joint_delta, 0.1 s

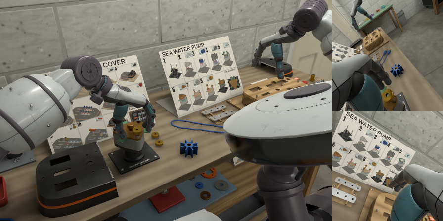R joints 129 74 -60 108 80 -89 32, 700 -438 233, 0 0 -100, 100 0 0, 119, tips 21 -14 152, 30 130 154, 6 130 155. L joints 134 59 -77 115 118 -69 -24, 621 134 155, 1 -5 -100, -14 99 -5, 62, tips 21 -16 153, 34 -98 154, 9 -98 154. Torso joints 272. Camera -56 305 632, 80 -33 -51, -39 -92 -2

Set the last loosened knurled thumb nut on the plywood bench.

R501499500501499498501500t500500500 L500500500499501498500499t500500500i500500500m500500500
